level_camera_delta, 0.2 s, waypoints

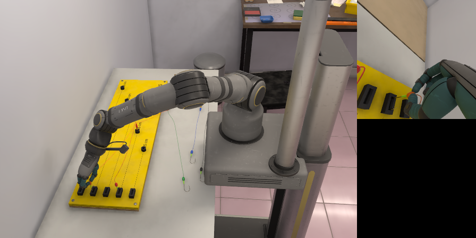R -321 857 755, -17 98 10, -51 0 -86, 0, tips 15 29 91, 16 45 92, 5 37 59. Base. Camera 935, -3 63 78, 100 4 0

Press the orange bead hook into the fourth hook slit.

R501509501500500500501t501508496i501493496m500500498 B500500500
